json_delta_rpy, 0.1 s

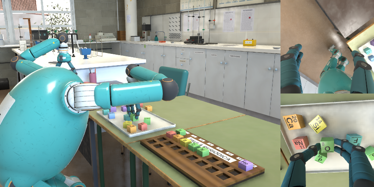R 414 -58 817, 1 0 -100, 5 100 0, 31, tips 0 -24 146, 12 24 147, -12 24 147. L 221 462 979, -1 1 -100, 69 -72 -1, 126, tips 0 75 145, 12 -74 147, -12 -74 147. Base. Camera -268 -1229 1251, 51 83 -23, 85 -53 -2

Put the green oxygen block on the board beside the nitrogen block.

{"right": {"position": {"x": -0.5, "y": -3.2, "z": 8.7}, "rotation": {"roll": -0.5, "pitch": -0.1, "yaw": -0.5}, "grip": 0.12}}
